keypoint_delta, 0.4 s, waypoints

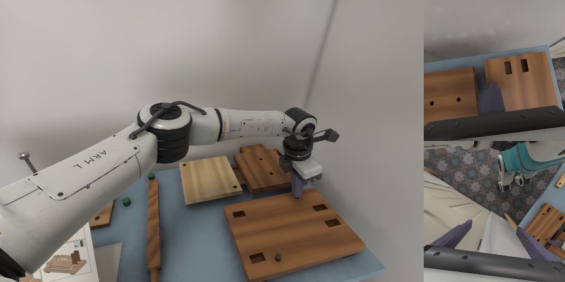R 399 155 -49, 1 100 1, -61 0 79, 128. L 264 464 409, 26 96 7, 24 0 -97, 0. Base. Camera 533, 0 56 83, 100 0 0

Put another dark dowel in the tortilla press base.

R485501548499500499499500499 L503497501499501494497501503 B500500500
